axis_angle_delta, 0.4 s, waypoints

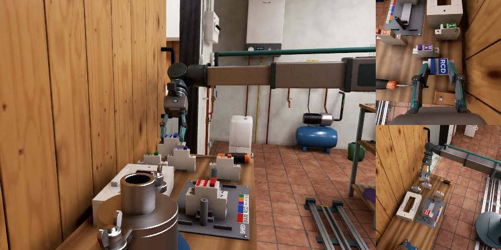R 851 56 85, -6 65 -76, 100 9 -1, 44. Camera 629 918 309, 19 -96 -21, -98 -20 2

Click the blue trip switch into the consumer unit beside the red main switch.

position: -3.1 5.2 6.1; rotation: 0.48 -0.23 -0.85 1.3; gripper: 3.3
